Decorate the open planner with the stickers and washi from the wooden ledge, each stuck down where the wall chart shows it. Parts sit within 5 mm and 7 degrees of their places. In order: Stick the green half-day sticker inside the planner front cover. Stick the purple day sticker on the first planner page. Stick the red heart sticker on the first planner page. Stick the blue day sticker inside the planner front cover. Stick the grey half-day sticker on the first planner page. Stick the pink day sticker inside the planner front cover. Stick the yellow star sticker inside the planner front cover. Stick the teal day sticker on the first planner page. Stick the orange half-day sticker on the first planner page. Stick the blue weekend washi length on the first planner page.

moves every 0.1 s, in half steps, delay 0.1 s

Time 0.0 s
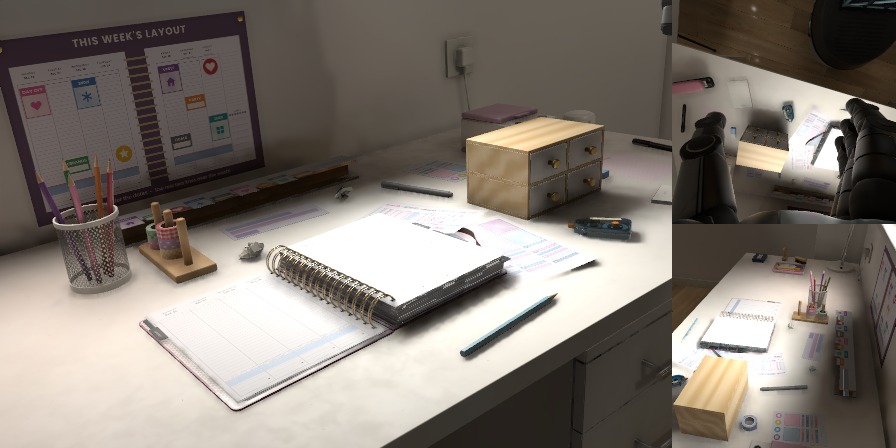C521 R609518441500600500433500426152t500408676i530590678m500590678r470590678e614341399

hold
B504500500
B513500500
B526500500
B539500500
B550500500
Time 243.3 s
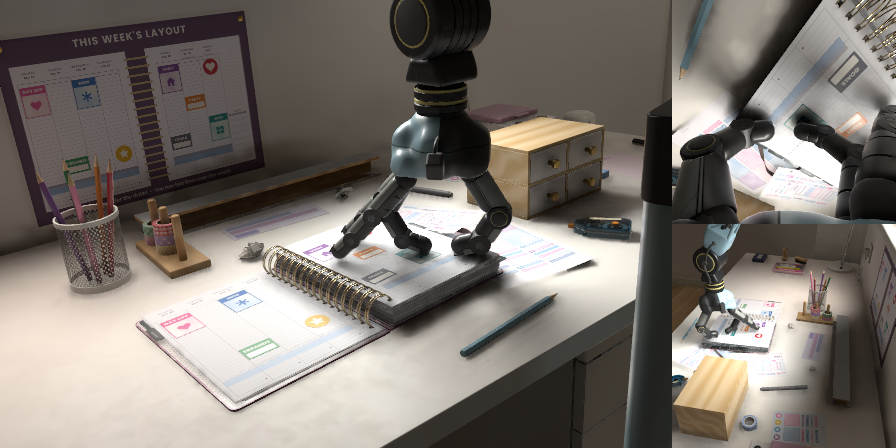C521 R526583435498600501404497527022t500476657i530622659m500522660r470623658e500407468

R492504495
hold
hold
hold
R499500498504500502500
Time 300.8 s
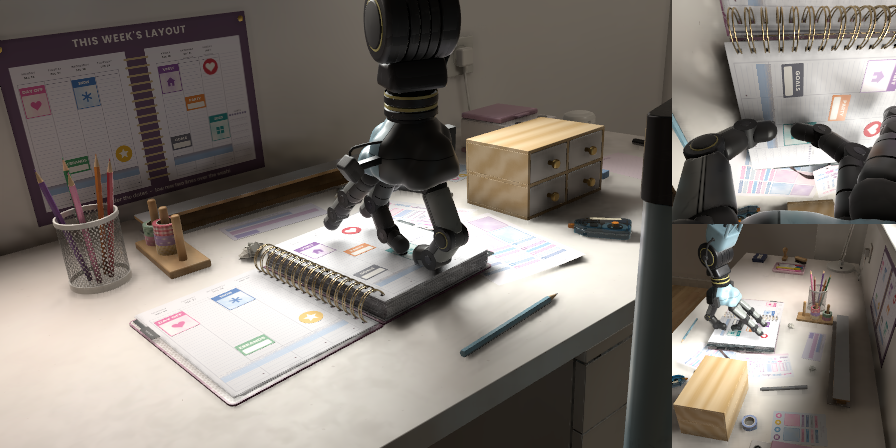C521 R517583433496600506443493582015t500480657i530625657m500518660r470625657e509407471

R497498499t500499501
R493494497
R486494490501502502500t500499501
R480498484
R487506487500502500500
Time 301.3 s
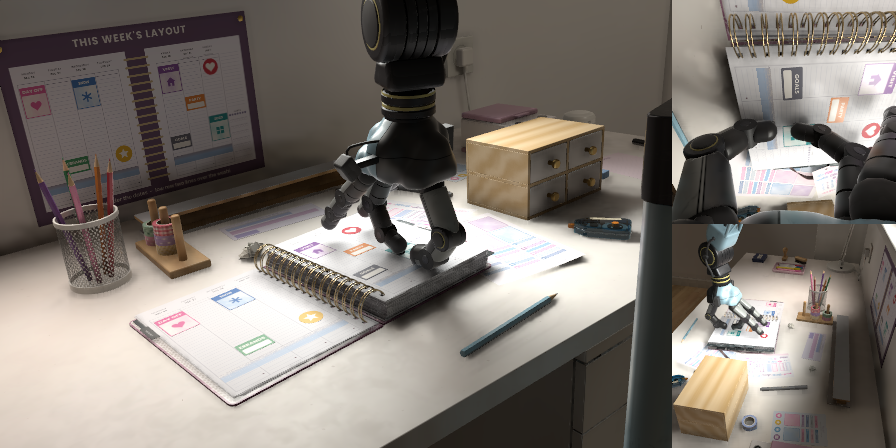C521 R515582431495600507444492582016t500479658i530625657m500518660r470625657e507406470

R494510494
R500508500
Rt500500501
R497500499
R493494497
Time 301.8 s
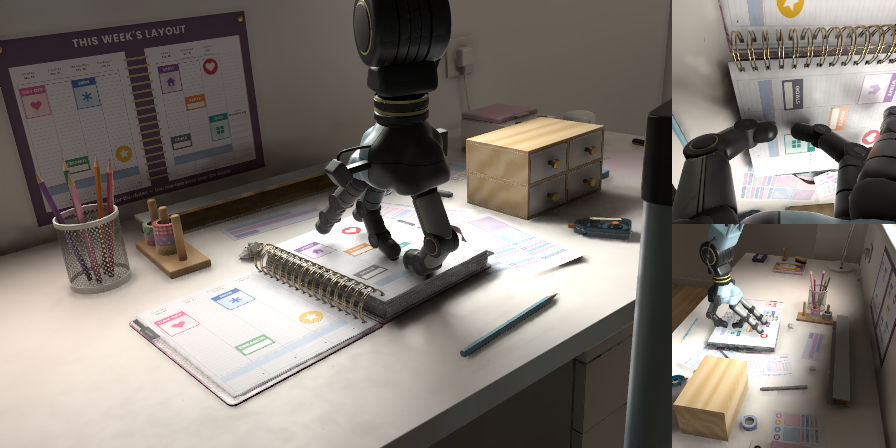C521 R513583430496600506444492583015t500480657i530625657m500518660r470625657e506407470

R486494490500504500500t500499501
R482496483500508500500
R487506487
R495512496
hold
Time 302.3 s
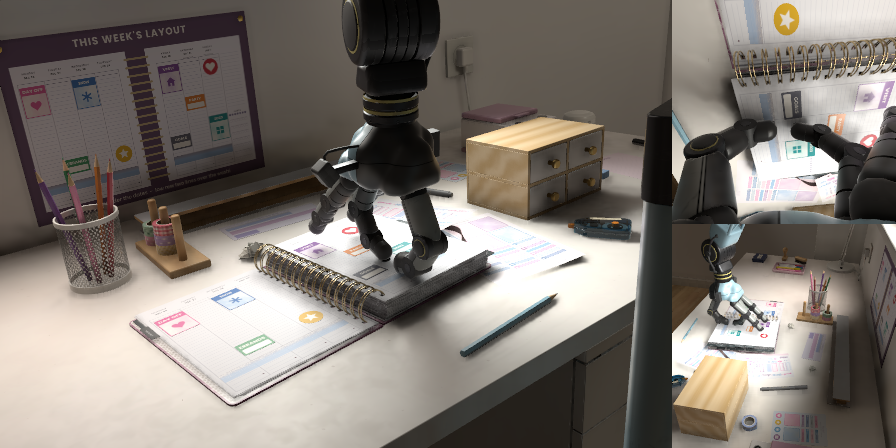C521 R510583427496600506447493585015t500480657i530625657m500518660r470625657e503408469

hold
R497498502
R494494499
R487494491503506501500
R481498486503510501500
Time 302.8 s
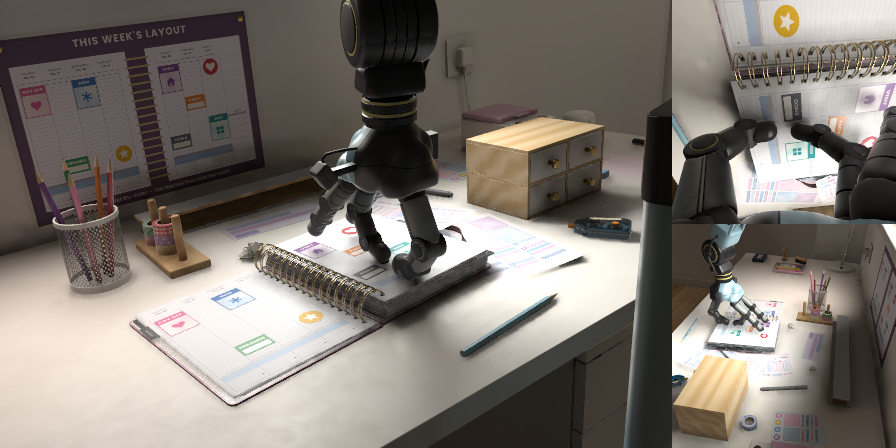C521 R509582427496600507449492585016t500479658i530625657m500518660r470625657e502408469

R485504488500508500500
R494510494
R500508500
Rt500500501
R497498499
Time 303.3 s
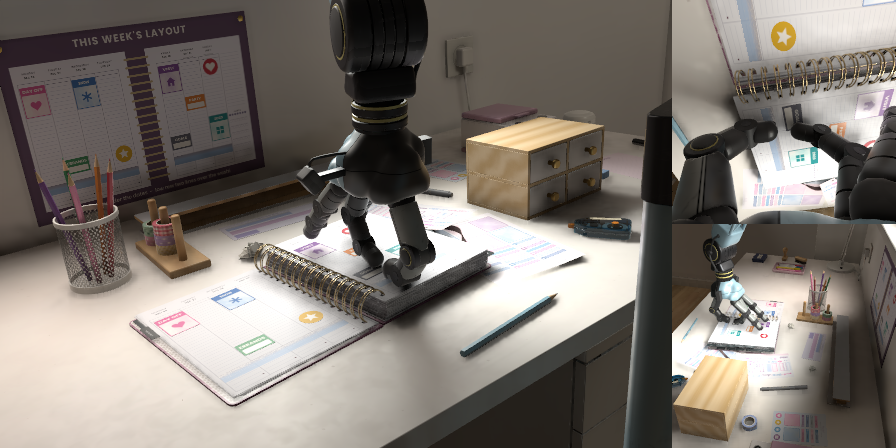C521 R507583425496600507452492587015t500480657i530625657m500518660r470625657e500409469

R494494499t500499502
R487494491500506500500
R484496486500512500500
R488504489
R495512496
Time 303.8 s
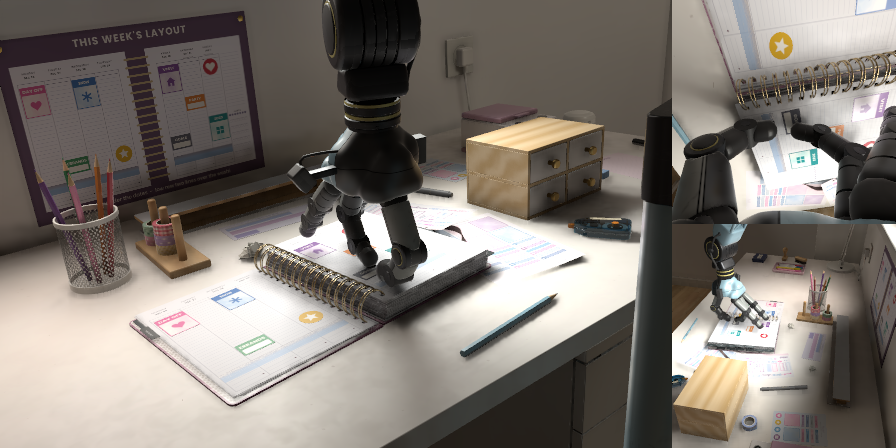C521 R505582423497600507456492590016t500479658i530625657m500518660r470625657e499409468

Rt500500499
hold
Rt500499501
hold
Rt500499502
hold
Rt500499503
R502496503
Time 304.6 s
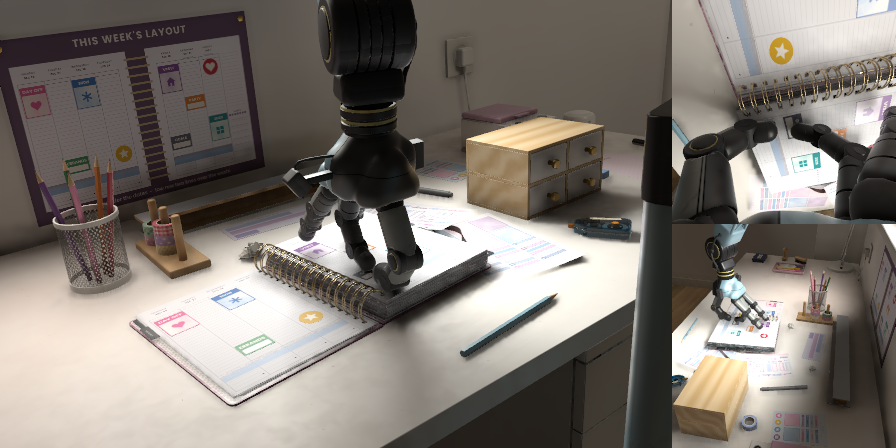C521 R505583423497600507456493590015t500480657i530625657m500518660r470625657e498410468

R506490506t500498503
R517490508500492500500
R528490511496486498500t500500499
R532492513495482496500
R529492512495482496500
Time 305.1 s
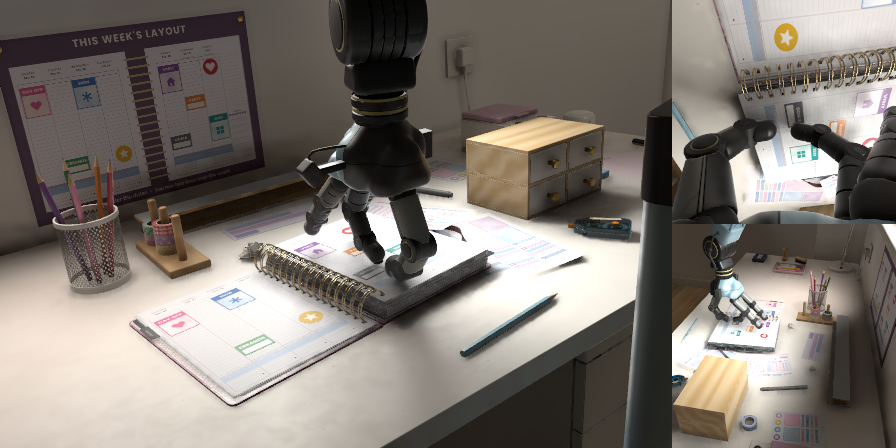C521 R510580425498600504447495585016t500479658i530625657m500518660r470625657e500406468

R519496507497488499500
hold
R502500499
hold
hold
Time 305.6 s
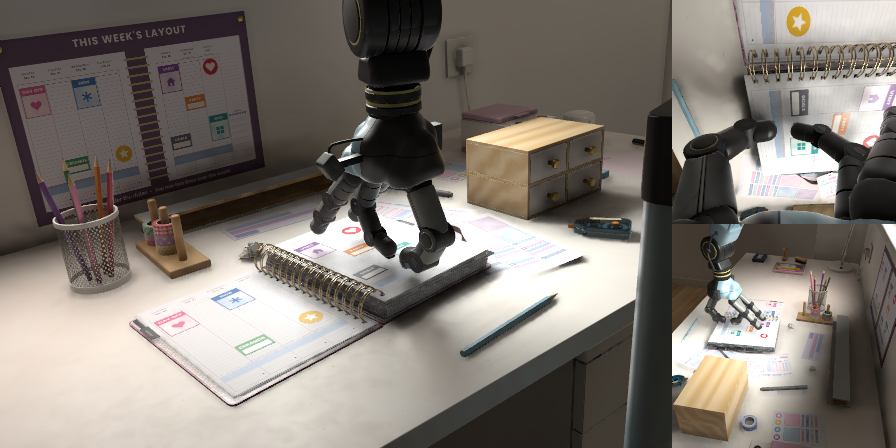C521 R512580426497600503444496583016t500479658i530625657m500518660r470625657e502405469

hold
R517488508
R534474516
R555454527499500498500
R568442532t500498500m500502500
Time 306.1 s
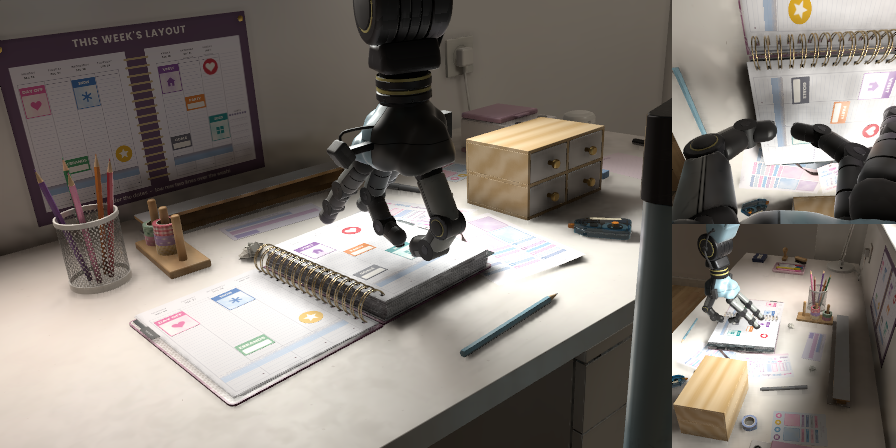C521 R520573430498600503444496583016t500479658i530625657m500518660r470625657e508399469

R575434535t500495500m500506500
R579432535t500492500m500509500
R580430537t500489501m500511500e602410485
R581432538497500499500t500488500m500511500
R584438539t500487505m500512505
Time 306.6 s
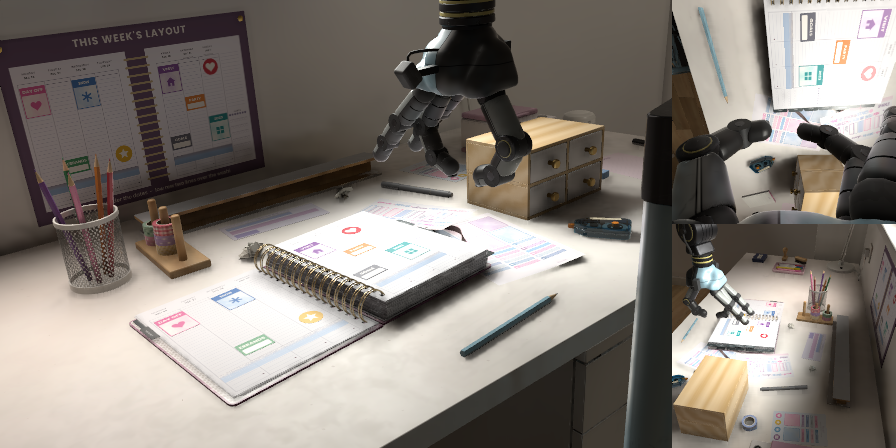C521 R539557438498600503444497583037t500469658i530625657m500530660r470625657e532376466

R585444541t500489507m500511509
R582458540t500493507
R579476538499502498500
R560500528
R539514520t500499501
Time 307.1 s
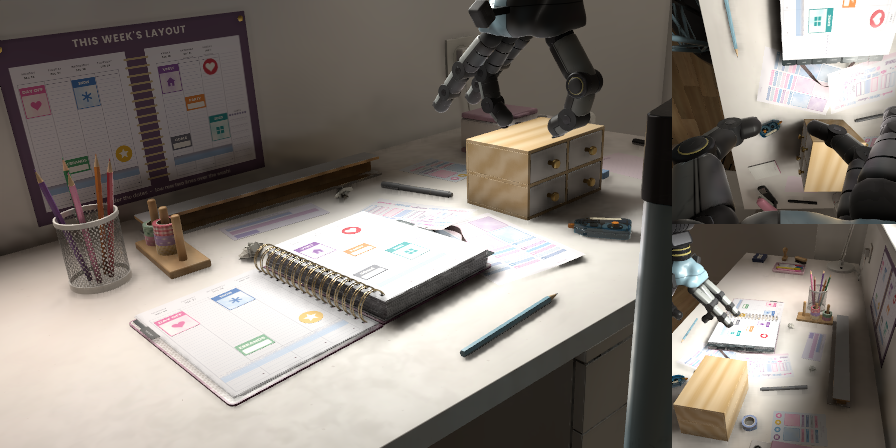C521 R559548448499600502444498583059t500458666i530625657m500541669r470625657e554364460

R518514510t500500499
hold
Rt500499500
hold
Rt500499501
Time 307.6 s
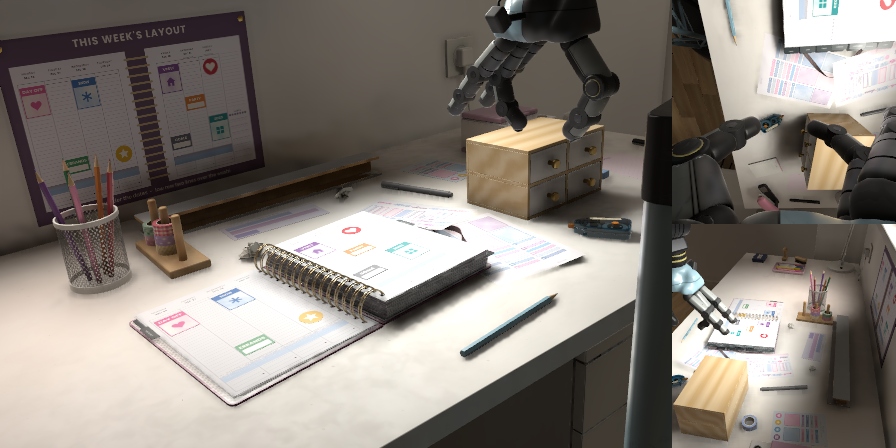C521 R562550450499600502444498583060t500457667i530625657m500541669r470625657e557366460

hold
hold
hold
hold
hold
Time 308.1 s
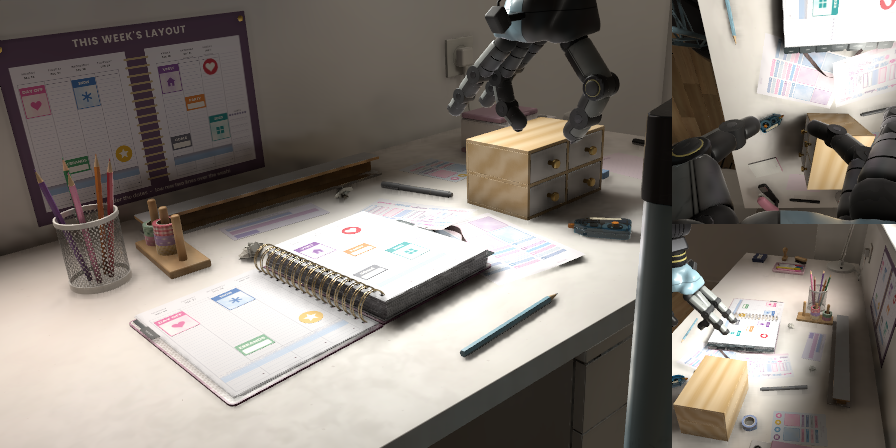C521 R562550450499600502444498583060t500457667i530625657m500541669r470625657e557366460

hold
hold
hold
hold
hold
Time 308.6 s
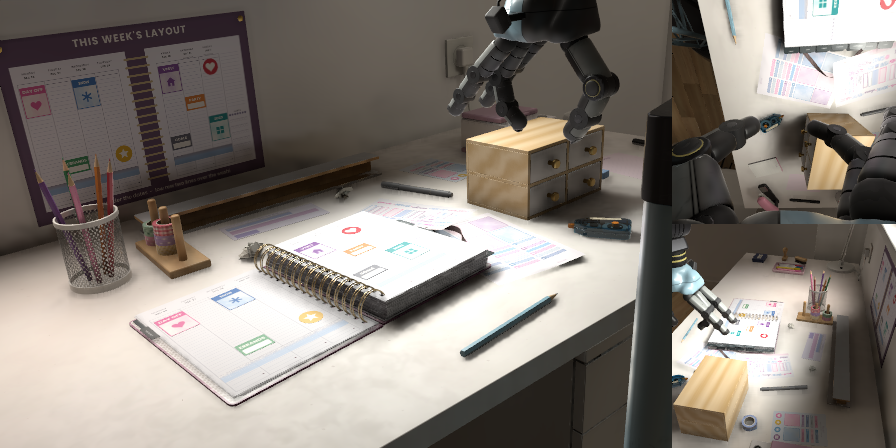C521 R562550450499600502444498583060t500457667i530625657m500541669r470625657e557366460

done
